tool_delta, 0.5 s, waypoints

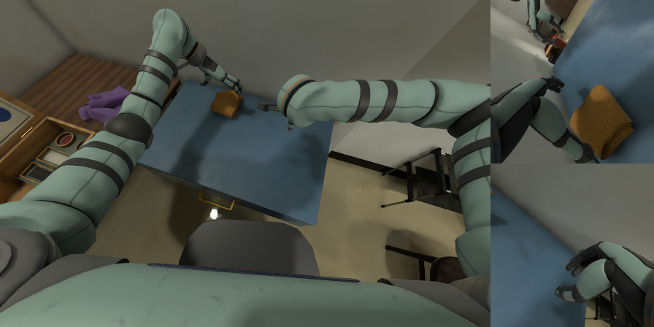R 141 405 314, 0 100 0, 52 0 86, 29, tips 13 19 105, 18 60 105, 3 60 105. L -91 420 470, 5 99 16, -96 0 29, 81, tips 12 30 90, 18 -109 90, 3 -109 92. Base. Head 4 55. Camera 1287, -1 91 41, 100 1 0

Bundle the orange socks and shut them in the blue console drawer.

R500500500500500500501t500500500i500499500m500499500 L489494534499500500500t500498502i500502501m500501501 B500500500
